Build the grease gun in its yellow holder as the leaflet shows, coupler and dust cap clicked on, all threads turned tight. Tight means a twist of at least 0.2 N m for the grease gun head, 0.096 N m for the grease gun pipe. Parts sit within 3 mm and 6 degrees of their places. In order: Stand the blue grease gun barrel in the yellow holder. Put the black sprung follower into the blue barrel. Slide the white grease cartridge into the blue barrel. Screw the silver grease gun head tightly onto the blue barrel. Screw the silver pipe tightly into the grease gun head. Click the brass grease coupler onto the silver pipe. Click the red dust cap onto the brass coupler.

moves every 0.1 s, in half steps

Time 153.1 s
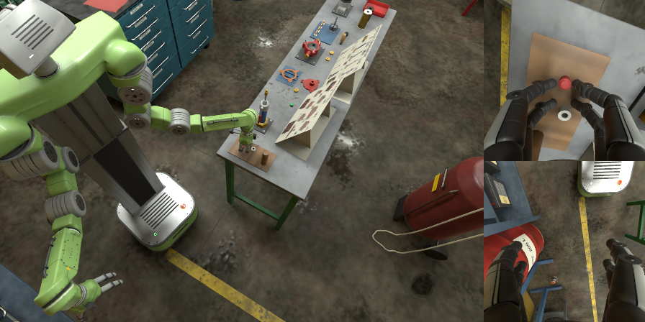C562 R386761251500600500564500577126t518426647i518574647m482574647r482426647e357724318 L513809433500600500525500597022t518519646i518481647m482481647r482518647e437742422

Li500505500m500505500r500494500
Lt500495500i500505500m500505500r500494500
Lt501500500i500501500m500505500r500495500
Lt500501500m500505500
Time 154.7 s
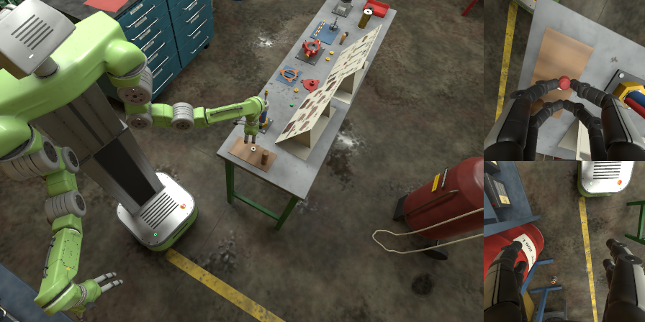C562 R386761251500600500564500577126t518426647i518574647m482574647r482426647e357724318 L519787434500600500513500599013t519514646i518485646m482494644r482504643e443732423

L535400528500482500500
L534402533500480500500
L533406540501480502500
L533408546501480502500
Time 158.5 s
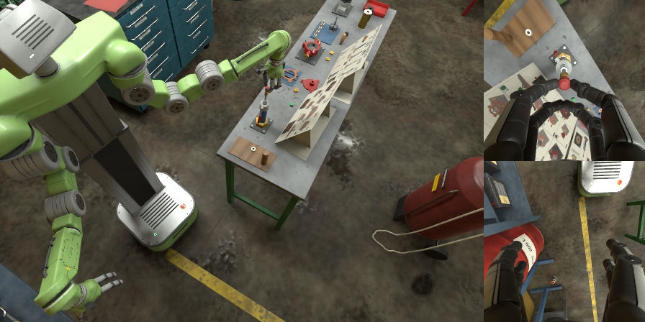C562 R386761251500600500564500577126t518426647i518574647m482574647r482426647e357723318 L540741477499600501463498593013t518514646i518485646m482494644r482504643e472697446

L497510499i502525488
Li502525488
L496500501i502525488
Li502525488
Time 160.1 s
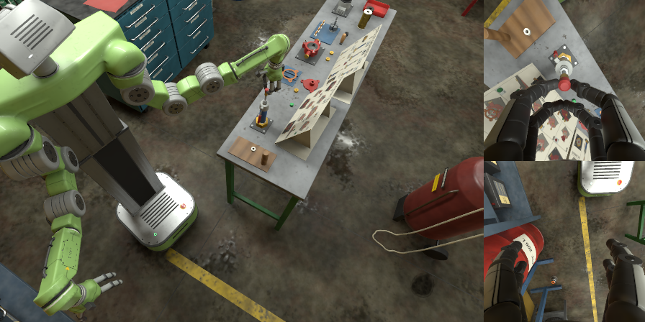C562 R386761251500600500564500577126t518426647i518574647m482574647r482426647e357723318 L540745477499600501463498593011t518513646i518486646m482494643r482504643e472700446

L498514501i502535480r500473482
Lt500475487i502535480
Li502535480
Li502535480
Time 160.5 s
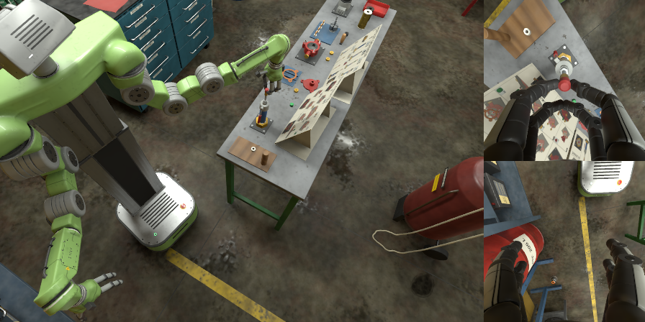C562 R386761251500600500564500577126t518426647i518574647m482574647r482426647e357723318 L540745477499600501463498593011t518513646i518486645m482494643r482504643e472700446

Li502535480
Li502535480
Li502535480
L496506501i502535480
L496500501i502535480
L498496501i502535480
L497492499i502535480
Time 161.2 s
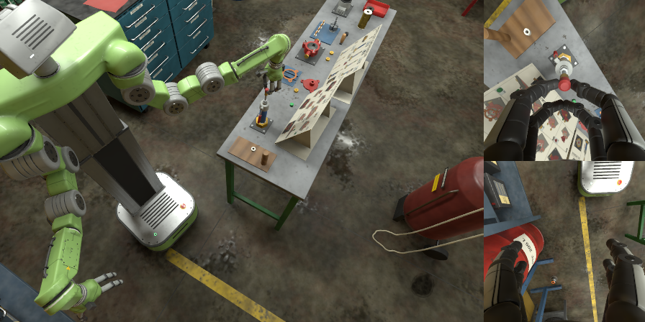C562 R386761251500600500564500577126t518426647i518574647m482574647r482426647e357723318 L540745477499600501463498593011t518513646i518486646m482494643r482504643e472699446

L496490499i502535480
L496490499i502535480
Li502535480
Li502535480
Li502535480
Li502535480r500474483
Li502535480
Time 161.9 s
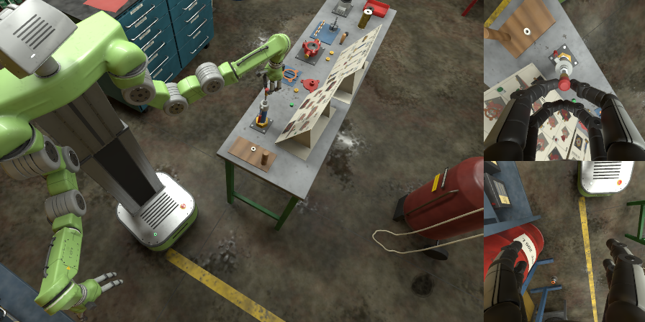C562 R386761252500600500564500577126t518426647i518574647m482574647r482426647e357723318 L540744477499600501463498593012t519513646i518486646m482494643r482504643e471699446

Lt499476487i502534480
Lt500481491i502527487m500520489r500480488
L496496499t500493498i501510497m500507497r500493497
L496498499t501500500i500499500m500499500r500501500
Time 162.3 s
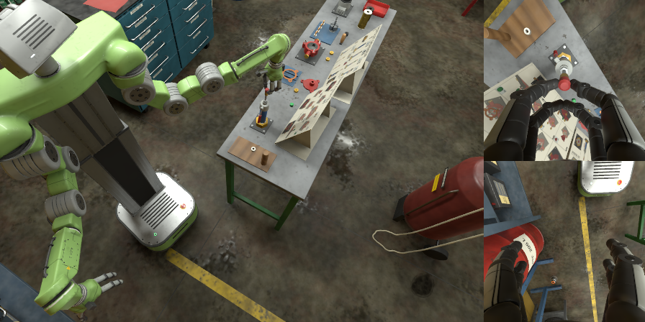C562 R386761251500600500564500577126t518426647i518574647m482574647r482426647e357723318 L540744477499600501463498593013t518514646i518485647m482493644r482504644e471699446

Lt500501500m500499500r500501500
L496500499t500501499i500499499m500499499r500501499
Lt500502499i500499499m500498499r500502499
Lt500505500i500495500m500493501r500507501
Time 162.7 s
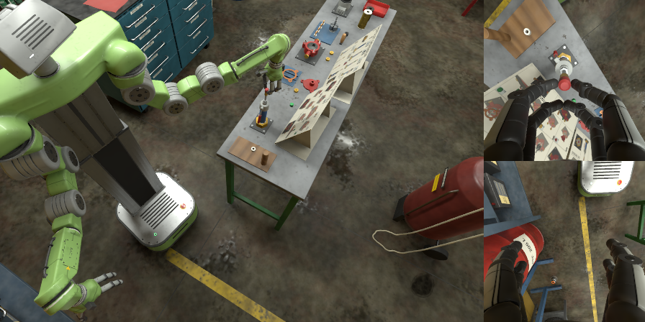C562 R386761251500600500564500577126t518426647i518574647m482574647r482426647e357723318 L540744477499600501463498593018t519517646i518483646m482491643r482507643e472699446

Lt500508500i500492500m500489502r500514502
L496494499t500506501i500494501m500489503r500514503
L496470499t500502500i500497500m500492502
L496448493m500495501r500506501
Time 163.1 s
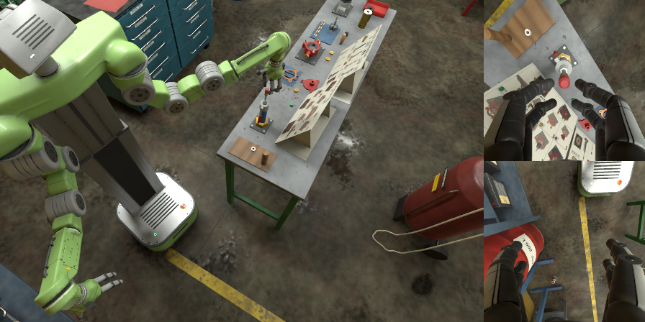C562 R386761251500600500564500577126t518426647i518574647m482574647r482426647e357723318 L540740477499600501463498593031t519523647i518477647m482479646r482520646e472698446

L490446472e497476486
L483464444e488494470
L479492419498500501500e475510458
L475514403e470524449
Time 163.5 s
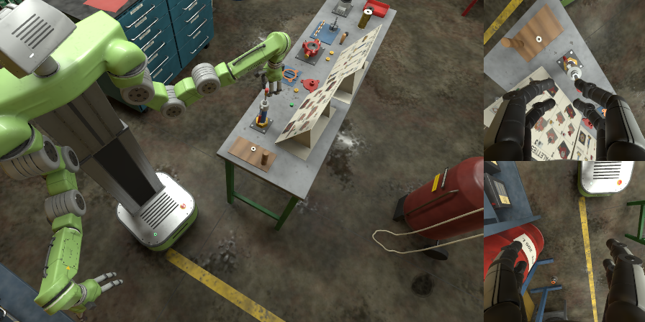C562 R386761252500600500564500577126t518426647i518574647m482574647r482426647e357723318 L538735467500600501463499593030t519523646i518477646m482478646r482523646e469696440

L473530397498500501500e467536448
L473536397e465536448
L474540399e465534453
Re501500497 L474540405e468534456
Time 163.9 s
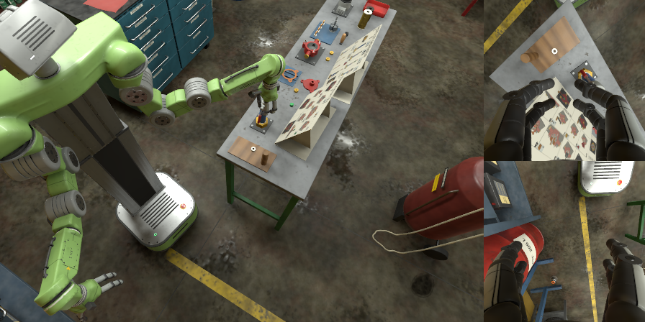C562 R386761251500600500564500577126t518426647i518574647m482574647r482426647e357724318 L532743443500600501463499593030t519523646i518477646m482478646r482523646e461704429

L477534421498500501500
L484528440
L490516465
L494508483
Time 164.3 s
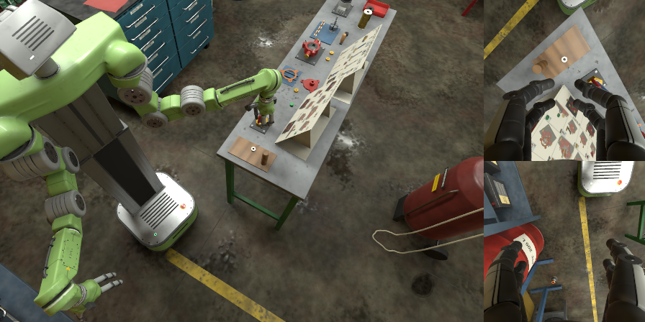C562 R386761251500600500564500577126t518426647i518574647m482574647r482426647e357724318 L529748432500600501463499593030t519523646i518477646m482478646r482523646e456708424

L496502495
hold
hold
hold
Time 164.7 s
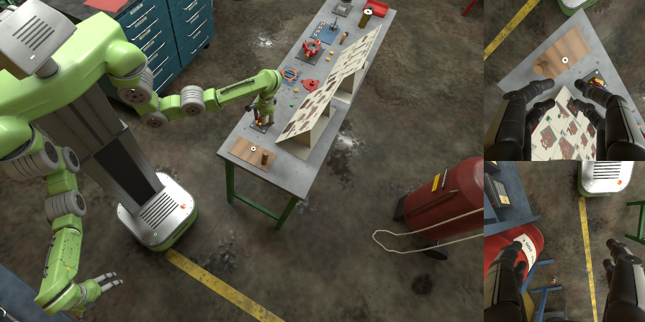C562 R386761251500600500564500577126t518426647i518574647m482574647r482426647e357724318 L529748432500600501463499593030t519523646i518477646m482478646r482523646e456708423

hold
hold
hold
hold
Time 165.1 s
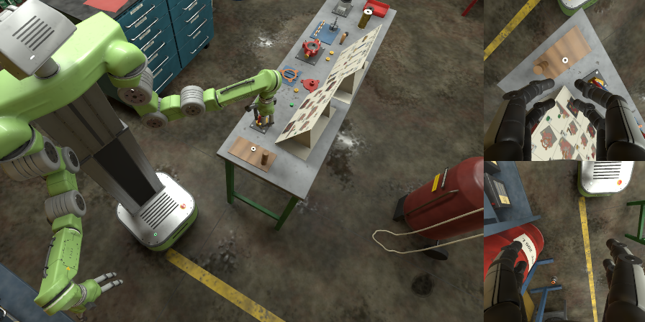C562 R386761251500600500564500577126t518426647i518574647m482574647r482426647e357724318 L529748431500600501463499593030t519523646i518477646m482478646r482523646e456708423

done
